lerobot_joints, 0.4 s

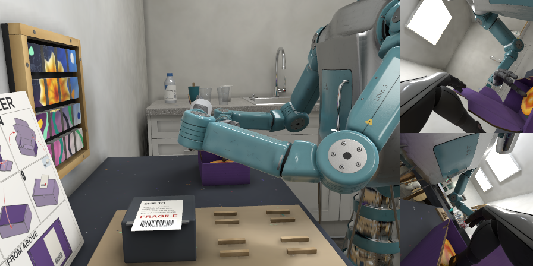R joints 17 30 -13 94 112 -79 -99, 400 -122 79, 14 72 -68, -25 69 68, 79, tips 13 2 124, 21 96 125, 4 96 126. L joints 38 20 -30 85 116 -60 -92, 498 -2 175, 22 -81 -55, 20 59 -78, 96, tips 15 12 123, 21 -105 124, 4 -105 125. Torso joints 299. Base. Camera 468 878 322, 2 -98 -18, -100 -2 -2
{"right_j1.pos": 17.0, "right_j2.pos": 29.8, "right_j3.pos": -13.4, "right_j4.pos": 93.8, "right_j5.pos": 112.0, "right_j6.pos": -79.4, "right_j7.pos": -98.6, "right_grip.pos": 83, "right_thumb_x.pos": 13.4, "right_thumb_y.pos": 1.7, "right_thumb_z.pos": 124.5, "right_index_x.pos": 21.2, "right_index_y.pos": 95.8, "right_index_z.pos": 125.3, "right_middle_x.pos": 3.8, "right_middle_y.pos": 96.4, "right_middle_z.pos": 125.5, "left_j1.pos": 38.5, "left_j2.pos": 19.7, "left_j3.pos": -29.9, "left_j4.pos": 85.4, "left_j5.pos": 115.7, "left_j6.pos": -60.2, "left_j7.pos": -92.3, "left_grip.pos": 100, "left_thumb_x.pos": 15.0, "left_thumb_y.pos": 11.9, "left_thumb_z.pos": 122.9, "left_index_x.pos": 20.9, "left_index_y.pos": -105.4, "left_index_z.pos": 124.3, "left_middle_x.pos": 4.0, "left_middle_y.pos": -105.2, "left_middle_z.pos": 125.3, "t1.pos": 299.4, "forward.pos": 0.0, "left.pos": 0.0, "turn_left.pos": 0.0}

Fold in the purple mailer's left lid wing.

{"right_j1.pos": 16.9, "right_j2.pos": 29.6, "right_j3.pos": -13.4, "right_j4.pos": 92.7, "right_j5.pos": 112.1, "right_j6.pos": -79.8, "right_j7.pos": -99.0, "right_grip.pos": 100, "right_thumb_x.pos": 21.5, "right_thumb_y.pos": -18.0, "right_thumb_z.pos": 120.5, "right_index_x.pos": 21.2, "right_index_y.pos": 95.9, "right_index_z.pos": 124.9, "right_middle_x.pos": 3.8, "right_middle_y.pos": 96.1, "right_middle_z.pos": 124.8, "left_j1.pos": 39.6, "left_j2.pos": 18.5, "left_j3.pos": -32.1, "left_j4.pos": 85.3, "left_j5.pos": 114.5, "left_j6.pos": -57.4, "left_j7.pos": -82.6, "left_grip.pos": 100, "left_thumb_x.pos": 15.0, "left_thumb_y.pos": 12.3, "left_thumb_z.pos": 123.1, "left_index_x.pos": 20.8, "left_index_y.pos": -105.4, "left_index_z.pos": 124.5, "left_middle_x.pos": 4.0, "left_middle_y.pos": -105.4, "left_middle_z.pos": 125.2, "t1.pos": 299.0, "forward.pos": 0.1, "left.pos": -0.2, "turn_left.pos": 0.0}
